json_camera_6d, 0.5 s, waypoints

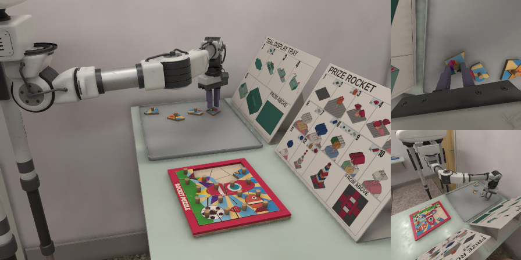R 69 -98 1421, 3 91 41, -77 28 -58, 24. Base. Camera 526, -2 -91 -41
{"arm": {"position": [0.069, -0.098, 1.421], "rotation": [0.641, 0.300, -0.706, -0.767, 0.283, -0.576], "gripper": 0.024}, "base": [0.000, 0.000, 0.000]}

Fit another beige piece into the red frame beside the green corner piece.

{"arm": {"position": [0.069, -0.089, 1.425], "rotation": [0.641, 0.300, -0.706, -0.767, 0.283, -0.576], "gripper": 0.000}, "base": [0.000, 0.000, 0.000]}
